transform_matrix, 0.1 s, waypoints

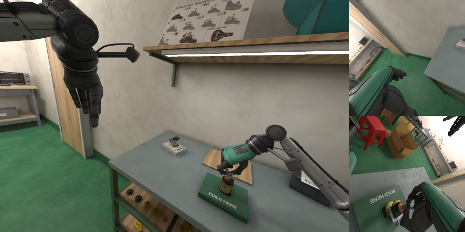R 367 -446 961, 17 -13 -98, 51 86 -2, 5, tips 17 32 107, 18 59 108, 7 45 63, -10 42 56, -22 42 51. L 563 -28 1164, 0 0 -100, -100 0 0, 96, tips 15 12 123, 21 -106 124, 4 -106 125, -13 -107 122, -28 -104 102. Base. Camera 172 -48 1280, 81 -52 -27, -51 -85 10
right matrix: -0.842 0.510 0.173 0.367 0.495 0.860 -0.127 -0.446 -0.214 -0.021 -0.977 0.961; gripper: 0.005; thumb: 0.017 0.032 0.107; index: 0.018 0.059 0.108; middle: 0.007 0.045 0.063; ring: -0.010 0.042 0.056; little: -0.022 0.042 0.051
left matrix: 0.000 -1.000 -0.001 0.563 -1.000 0.000 0.000 -0.028 0.000 0.001 -1.000 1.164; gripper: 0.096; thumb: 0.015 0.012 0.123; index: 0.021 -0.106 0.124; middle: 0.004 -0.106 0.125; ring: -0.013 -0.107 0.122; little: -0.028 -0.104 0.102
base: 0.000 0.000 0.000

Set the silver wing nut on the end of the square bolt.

right matrix: -0.843 0.510 0.172 0.368 0.495 0.860 -0.126 -0.447 -0.212 -0.021 -0.977 0.954; gripper: 0.000; thumb: 0.021 0.053 0.094; index: 0.023 0.040 0.095; ring: -0.011 0.042 0.056; little: -0.022 0.042 0.050
left matrix: 0.000 -1.000 0.000 0.563 -1.000 0.000 0.000 -0.028 0.000 0.000 -1.000 1.164
